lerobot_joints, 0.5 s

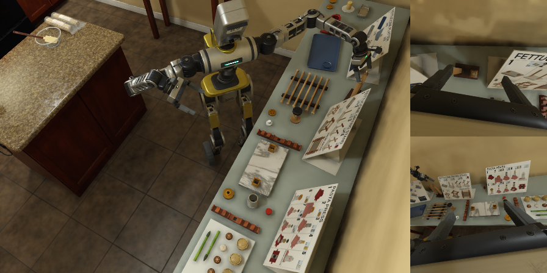R joints 81 84 -36 114 -53 72 -12, 376 -251 514, 50 72 -49, 82 -58 -2, 110. L joints 79 108 -74 88 -93 69 13, 318 677 271, 37 25 -89, 53 -85 -1, 110. Torso joints 458. Base. Camera 1228 -360 1572, -53 7 -84, 28 95 -10
{"right_j1.pos": 81.5, "right_j2.pos": 83.8, "right_j3.pos": -35.7, "right_j4.pos": 114.4, "right_j5.pos": -52.7, "right_j6.pos": 72.5, "right_j7.pos": -12.1, "right_grip.pos": 100, "left_j1.pos": 78.9, "left_j2.pos": 108.4, "left_j3.pos": -74.5, "left_j4.pos": 88.1, "left_j5.pos": -93.2, "left_j6.pos": 69.3, "left_j7.pos": 13.0, "left_grip.pos": 100, "t1.pos": 457.6, "forward.pos": 0.0, "left.pos": 0.0, "turn_left.pos": 0.0}

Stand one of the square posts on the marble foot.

{"right_j1.pos": 81.5, "right_j2.pos": 83.7, "right_j3.pos": -35.7, "right_j4.pos": 114.4, "right_j5.pos": -52.8, "right_j6.pos": 72.5, "right_j7.pos": -12.1, "right_grip.pos": 100, "left_j1.pos": 77.6, "left_j2.pos": 108.8, "left_j3.pos": -77.1, "left_j4.pos": 87.8, "left_j5.pos": -92.6, "left_j6.pos": 67.2, "left_j7.pos": 15.2, "left_grip.pos": 100, "t1.pos": 457.6, "forward.pos": 0.0, "left.pos": 0.0, "turn_left.pos": 0.0}
